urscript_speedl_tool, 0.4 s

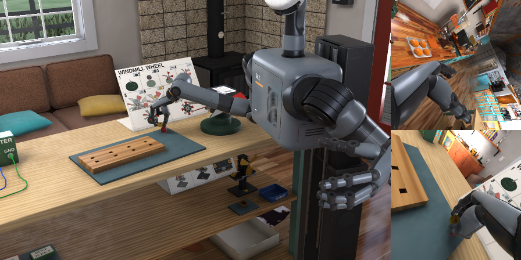R -181 709 1834, -3 100 2, -93 -3 35, 22, tips 17 26 124, 25 63 125, 6 66 125, -13 40 60. L 222 364 709, -98 1 22, 21 -34 92, 96, tips 17 13 122, 29 -106 124, 6 -107 125, -18 -107 121. Base. Camera 772, -1 38 93, 100 3 0

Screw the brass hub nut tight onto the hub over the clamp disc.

speedl(in_tool([-0.116, -0.155, -0.125, -0.34, -0.27, -0.36]), a=5) # right
rq_move(236) # right
set_thumb([0.000, 0.000, 0.000]) # right
set_index([0.000, 0.000, 0.000]) # right
set_middle([0.000, 0.000, 0.000]) # right
set_ring([0.000, 0.003, -0.006]) # right
speedl(in_tool([0.000, 0.000, 0.000, 0.00, 0.00, 0.00]), a=5) # left
rq_move(0) # left
set_thumb([0.000, 0.000, 0.000]) # left
set_index([0.000, 0.000, 0.000]) # left
set_middle([0.000, 0.000, 0.000]) # left
set_ring([0.000, 0.000, 0.000]) # left
set_base([0.000, 0.000, 0.000])
